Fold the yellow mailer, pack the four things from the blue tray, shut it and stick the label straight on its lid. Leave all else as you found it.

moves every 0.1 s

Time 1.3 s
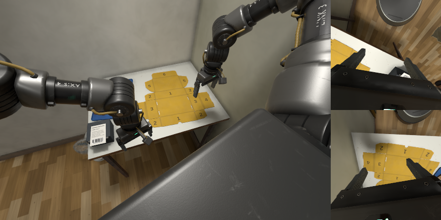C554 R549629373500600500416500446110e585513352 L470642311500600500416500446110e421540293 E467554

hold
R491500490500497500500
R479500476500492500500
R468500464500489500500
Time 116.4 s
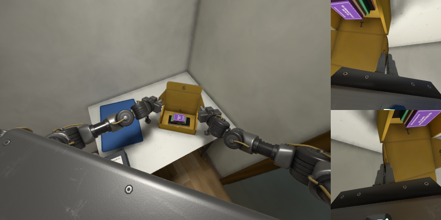C556 R554667368491549587400499490003e611609271 L493668381538557572412500547006e406627300 E518556

R493501492499518499500e477514504 L506501490500483501500
R492501494499518499500e473511508 L507501491500482501500
R490501497499517499500 L508501493500482501500
R489501499499516500500 L508501495500483501500
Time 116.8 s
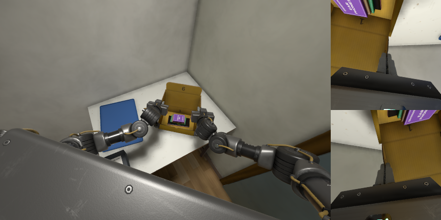C556 R550667366512549587401500514002e600614274 L496668377522557579404500526003e417633296 E518556

R491501500499510500500 L505501498500488501500
hold
L500501500
L500501500499500500500
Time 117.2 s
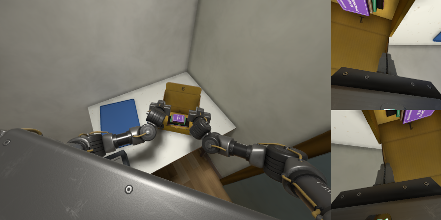C556 R548667367517548586402500520002e594616276 L497668377515557581402499519002e425634297 E518556

hold
hold
hold
R497505493499500500506 L499505494504500499506
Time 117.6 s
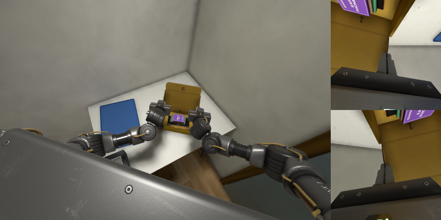C556 R548667366518548586402500520002e594616276 L497668377516557581402500519002e425634297 E518556

R496510487498500500500 L497510487509500499500e497504490
R495514483 L497514483511500498500
R496516484496499501506 L497516484510500498506
R496517487497499501500 L498518486510500498500
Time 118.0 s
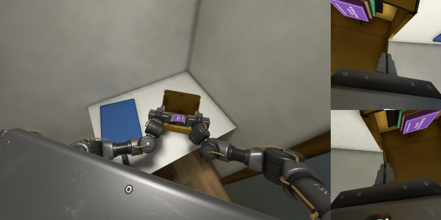C556 R547672361518550585402501520003e594617275 L496672371517542589402500519003e424636292 E518556

R497518488 L498519487511500499500
R497519490 L498520489511500499500
R498519491 L499521490511500499506
R498520493498499502500e497506494 L499521492511500499500
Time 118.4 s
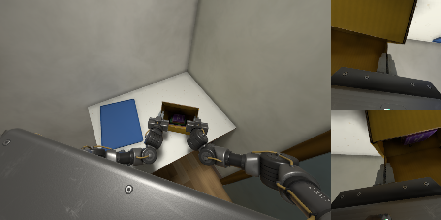C556 R546679356518550584402501520003e591621272 L495679367518525595402500519003e427639285 E518556

R498518494e498505495 L500520494510500499500
R498513496498499502500 L501514496506500500500
L501507498502500500500
hold
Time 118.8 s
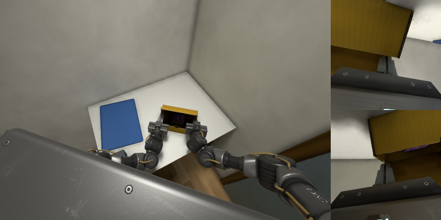C556 R546683355518552584402501520003e590622271 L495683365519517597402500519003e432641281 E518556

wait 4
R499499501
hold
hold
hold
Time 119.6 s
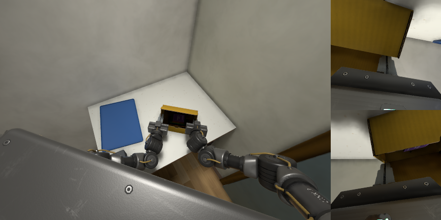C556 R546683355517552584402500520003e590622271 L495683365519517597402500519003e432641281 E518556

R499499500500499501513 L501502500500500501490
hold
L501502500
hold
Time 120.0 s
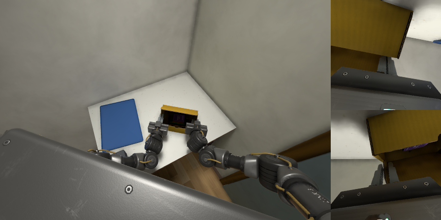C556 R546683355516552584402500519016e591622271 L495683365519517597402500519002e432641281 E518556

hold
hold
R500499497
R497490484
R496481471499499499500
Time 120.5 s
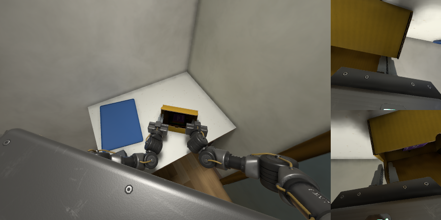C556 R545681353516552584402500519016e592622270 L495683365519517597402500519002e432641281 E518556

R501479472497494495500e521486506
R509482481495488491500e531480506
R514483489494484489500
R514483490494484489500
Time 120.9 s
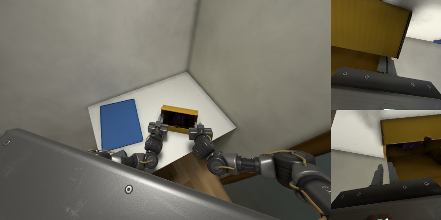C556 R547674344510556582401510505016e603615272 L495683365519517597402500519002e432641281 E518556

R512481492494483489500
R509481495494483489500
R506480500493483490500
R503478503493484490500e524482495
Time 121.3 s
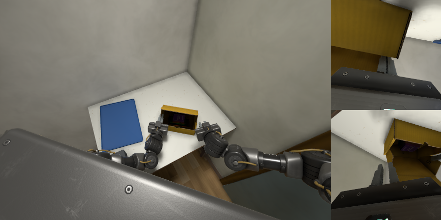C556 R551666342500562578405524481016e616607269 L495683365519517597402500519002e432641281 E518556

R501477506493483489500e517485498
R499476507494483489500e510487503
R499477507494483489500e504488508
R500477507493483489500e499484516
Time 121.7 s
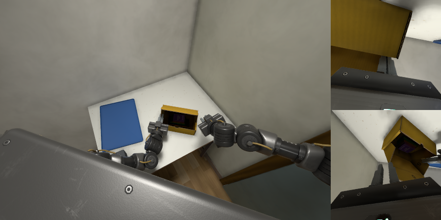C556 R550656344492569572417535458016e621601270 L495683365519517597402500519002e432641281 E518556

R499478508493483489500
R495480510493484489536
R485486513493484488500
R475491518492483488500
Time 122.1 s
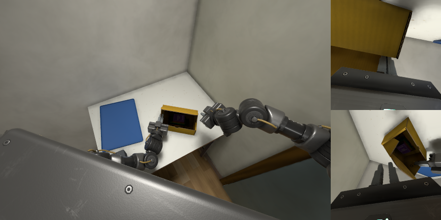C556 R548648348488576563435542437018e617592281 L495683365519517597402500519002e432641281 E518556

R467496522492483488500
R462498524493484489500
R459499524494484489500
R459499524494484489500e448477533
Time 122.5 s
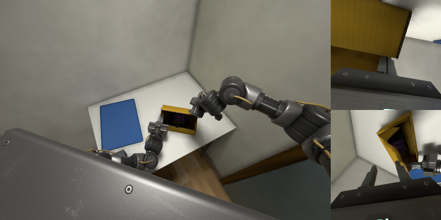C556 R534646357487584553458543420052e600585296 L495683365519517597402500519002e432641281 E518556

R460499524493483489500
R463500522494484490500
R474505509496490493500
R488511495
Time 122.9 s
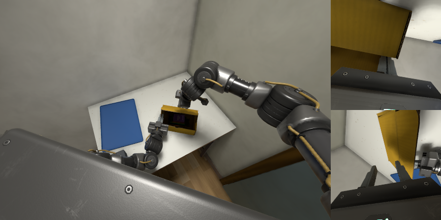C556 R520647365489590543482541410052e581577305 L495683365519517597402500519002e433641281 E518556

R498515485
R500516484
R499517487
R498519489
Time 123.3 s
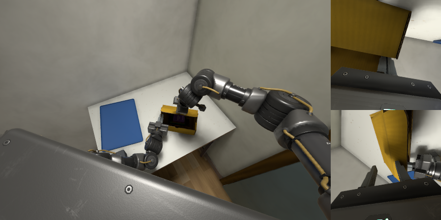C556 R518653359489590543482541411051e580582304 L495683365519516597402500519002e432641281 E518556

R498522491
R499525493
R499525495
R500523498
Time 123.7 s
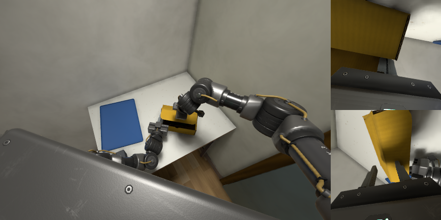C556 R518660357490590543482541411051e581587302 L495684365519517597402500519002e432641281 E518556

R500521503
R501519508500500501474
R502516509
R502513506
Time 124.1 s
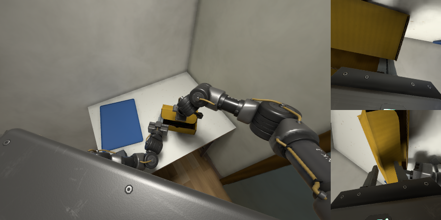C556 R518667359489590542482540410038e580590301 L495684366519518597402499519002e432641281 E518556

R501509504
R501510501
R502511501
R502510501499500500497
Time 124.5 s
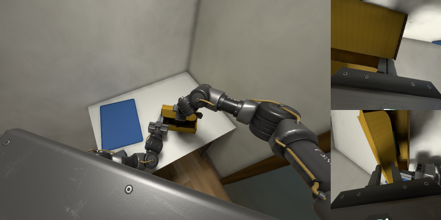C556 R518667360489589544482542411027e579590301 L495684366518518597402499519002e433641281 E518556

hold
hold
R501509499
L501497500500500499514
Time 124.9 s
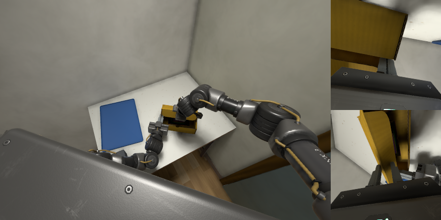C556 R518668360490589544482542411027e579590301 L495684366518518597402499519002e433641281 E518556

hold
hold
hold
hold
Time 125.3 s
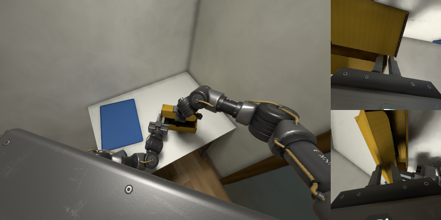C556 R518669360489589543482541411027e579591300 L495683366518518597402500519016e432641281 E518556

hold
L500501497499500501500
L496497480493499502500
R501503502500500500500 L490494464486498503500e473500487
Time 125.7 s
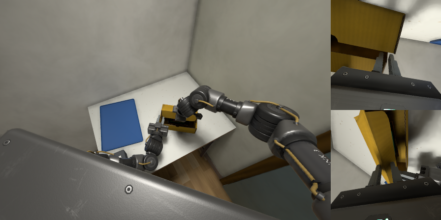C556 R518669360489589543482541411027e579591300 L494682360517524596402499518016e430641280 E518556

R501509500504499499500 L474493468485500508500e459496492
R501514498509498498500 L462494485489503513500e454491502
R501518496511498498500 L468495499495506515500
R500518496511499499500 L484494504501509516500
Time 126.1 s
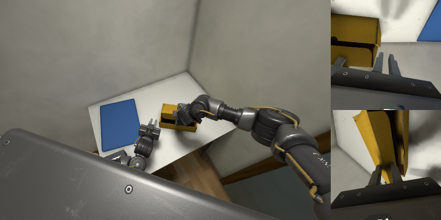C556 R518674359490584553485552416027e582594298 L483680354516539591404485524016e414638279 E518556

R500517495510500499500 L495493505505510516500
R501517494510500498500 L497493504505510516500
R501517495511500498500 L496493503505510515500
R501516495509500498529 L495493503505511515500
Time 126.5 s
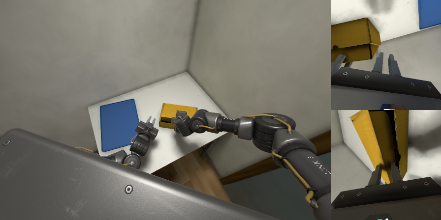C556 R517680357492576565487564424027e582598295 L480677356521536591414463535016e408635283 E518556

R500509492499500500500 L496493504505511515500
R499503488488500502500e501502498 L496493504505511516500
R499501487482500504500e499500500 L497493504505510516500
R499505486481500503500 L496493503505511515500
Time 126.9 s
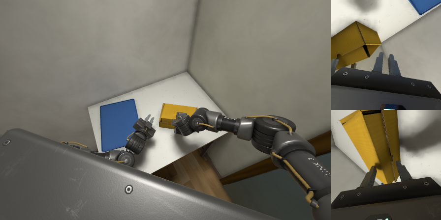C556 R517682352489584553485551415056e582600294 L479674357527535590430443543016e403632287 E518556

R499512489487500502500 L496493503505511515500e486489514
R499518493 L495493503506511515500e487489514
R499522496 L496494503505510515500
R499520497 L497494503505510515500
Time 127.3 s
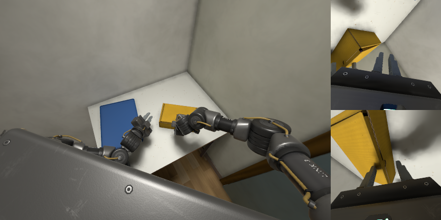C556 R517689349488588546485544411056e580602293 L477671358533535588451426547016e397627292 E518556

R500514498 L496493502505510515500
R500503499 L496494502505511515518
R500480500 L496494503505511515500
R501459501500501500500 L496494503505510516500
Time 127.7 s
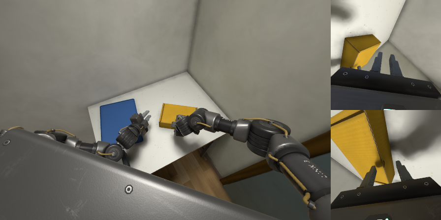C556 R517686349488588546485544411056e580603293 L476669359538536585475415547029e392622296 E518556

R507452505501502503500 L496493503505510516500
R516460510501504506460e526482504 L496493502505511515500
R527477517501507510460 L496494502505511515500
R535491523502510513460 L496494503505510515500
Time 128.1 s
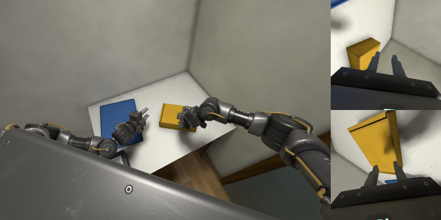C556 R524673354483586548474543414035e590596294 L474667360542538582501409542034e387617300 E518556

R540501525503511514460 L496495502505510515500
R541502525503510514473 L496494503505510514500e490484512
R541501525503510515500 L497496501503507510500
R538500523503510514500
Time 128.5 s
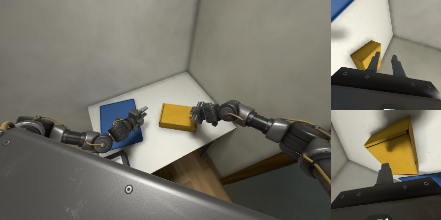C556 R540673364474580554454539420000e603598287 L472664361545541579521409536034e383611303 E518556

R524500515503506509500
R510500506
hold
hold
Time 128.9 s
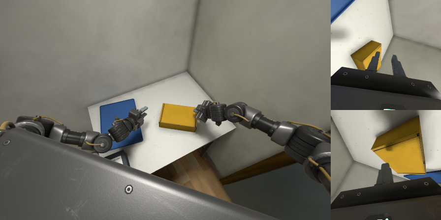C556 R544673366472577557449538423000e607599284 L472664361545541579521409536034e383611304 E518556

hold
hold
hold
R500500499 L501499500
hold
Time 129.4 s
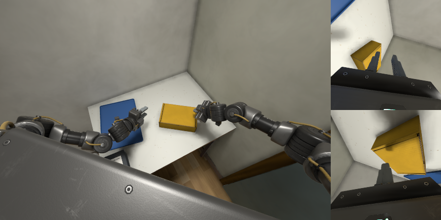C556 R544673366472577557449538423000e606599284 L472664361545541579521409536034e383611304 E518556

hold
hold
B497500502
B490500508
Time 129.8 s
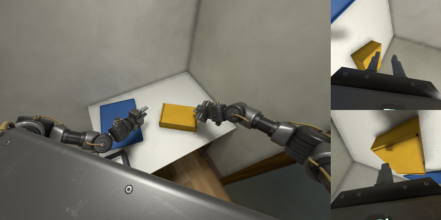C556 R544674366472577557449538423000e607599283 L472664361545541579521409536034e383611304 E518556

B479500518
R499498497500501500500 B467499528
R497497497 B456499536
B448498541
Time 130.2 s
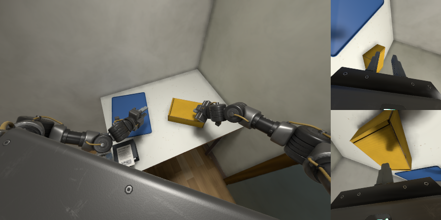C556 R544674366472577557448537423000e608599284 L473664361545541579521409536034e386611307 E518556

L498498497 B441498547
R500499499500499500500 B436497551
B433497553
B433497554
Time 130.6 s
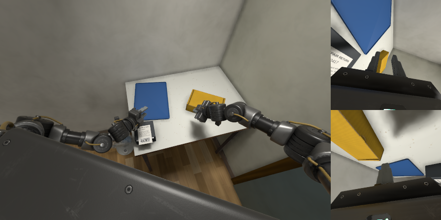C556 R544673366472578556449537423000e609599285 L472664361545541579521409536034e386611309 E518556

B435497552
B439497549
B444497544
B450498539
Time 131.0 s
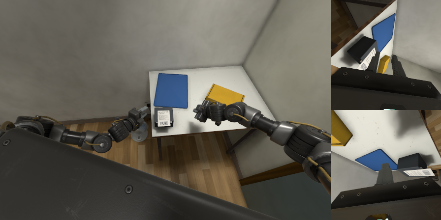C556 R544673366472577557449538423000e608599285 L472664361545541579521409536034e386611308 E518556

B460498530
R502502501 L502501502 B470499523
B482499513
R503503502 L503502504
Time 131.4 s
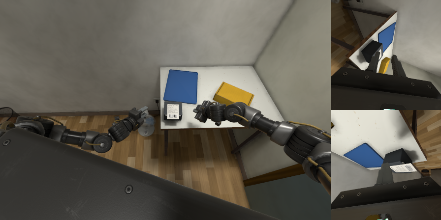C555 R545673367472577557449538423000e607599285 L473664362545541580520409535034e384611305 E518556

R503502503
hold
hold
L499499498
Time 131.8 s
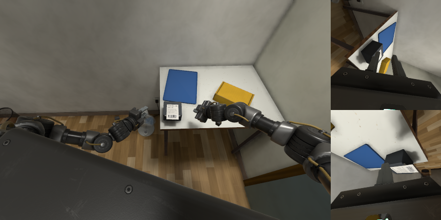C556 R544674366472578556449537423000e606599283 L472664361545541579521409536034e383611303 E518556

hold
hold
hold
L504501500 B500500500
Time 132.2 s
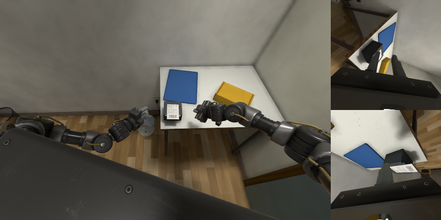C556 R544673366472577556449537423000e606599284 L473664361545541579521409536034e383611303 E518556

L518505496502498498500
L534509493504496495500
L544512490504495494500
L546512491504494494500
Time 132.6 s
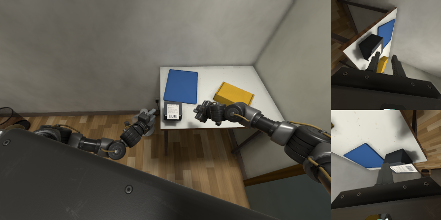C556 R544673366472577557449538423000e607599284 L486668359543535583513406532034e395622301 E518556

L546513490504494494500e554534485
L546514490505494494500e557530484
L543517491505495495500
L537523492504495496500
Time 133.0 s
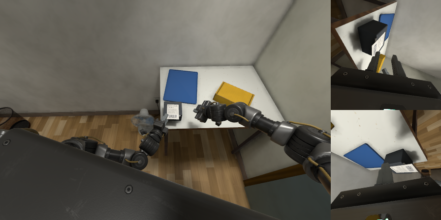C556 R544673366472577556449538423000e606599284 L504675355539526588503404527034e417634294 E518556

L523533494502497497500
L510539497
L501529499
L499512500
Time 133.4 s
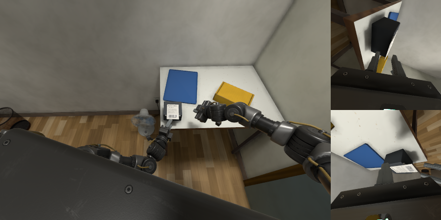C556 R544673366472577556449537423000e606599284 L508687354538524589501403526034e430639287 E518556

hold
hold
hold
L502500506
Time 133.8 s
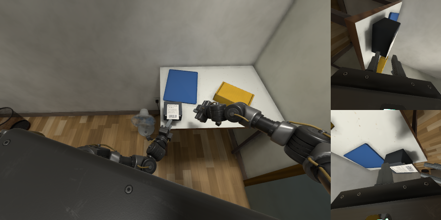C556 R544673366472577557449538423000e606599284 L508687354538524589501403526034e430639287 E518556

L505500512
L506500516
L507500516
L506500515
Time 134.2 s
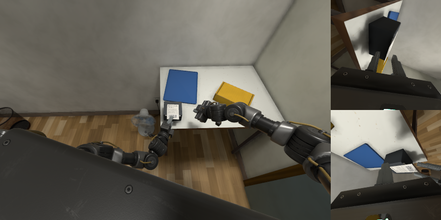C556 R544674366472577556449538423000e606599284 L511687360538524589501403526034e433638289 E518556

L506499514500500500466
L503498509
L502497504
L500496500
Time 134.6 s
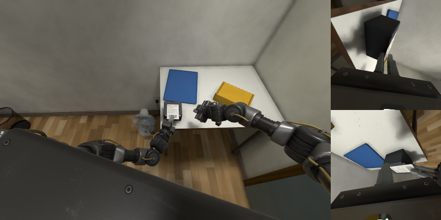C556 R544673366472577556449538423000e606599284 L512686363538524589501403526004e434637291 E518556

L500496500e498498505
L499500499
hold
hold
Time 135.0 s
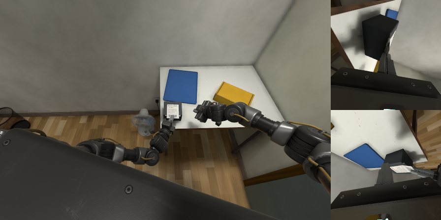C556 R544674366472577556449537423000e606599284 L512685363538524589501403526000e434637292 E518556

hold
L499488496
L498476494
L497468492
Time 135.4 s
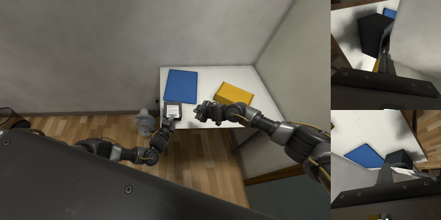C556 R544674366472577556449537423000e606599284 L511679362538525589501403526000e431636293 E518556

L496467494
L498468495
L498471496
L499480497
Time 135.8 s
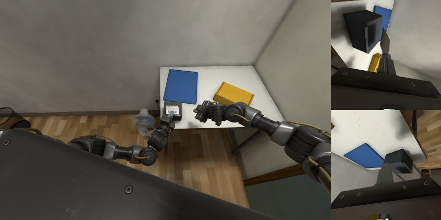C556 R544673366472577557449537423000e606599284 L510667360538525589501403526000e425635295 E518556

hold
hold
hold
hold
